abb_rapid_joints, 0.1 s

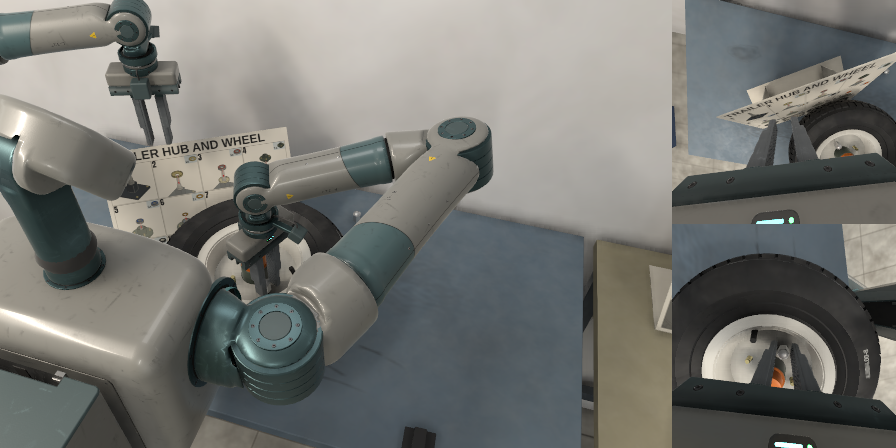R joints 95 25 -105 138 -96 78 46, 380 -79 159, 0 -1 -100, -92 40 0, 25. L joints 105 44 -92 110 -77 95 -94, 560 220 323, 0 0 -100, 34 -94 0, 27. Torso joints 748. Base. Camera -279 -412 1086, 67 20 -72, 29 -96 1
T_ROB_R: MoveAbsJ [95.4,25.4,-104.9,137.7,-96.1,78.3,46.1], vmax, fine, tool0;
T_ROB_R: g_MoveTo 25.1;
T_ROB_L: MoveAbsJ [105.2,43.8,-91.7,109.7,-77.0,94.7,-93.7], vmax, fine, tool0;
T_ROB_L: g_MoveTo 26.6;
Set_torso [748.0];
Set_base [0.0,0.0,0.0];

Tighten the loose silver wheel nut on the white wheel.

T_ROB_R: MoveAbsJ [96.8,25.5,-105.9,137.2,-95.5,77.1,9.7], vmax, fine, tool0;
T_ROB_L: MoveAbsJ [105.4,43.8,-91.6,109.6,-76.8,94.8,-93.7], vmax, fine, tool0;
Set_torso [745.5];
Set_base [-0.2,0.0,0.0];
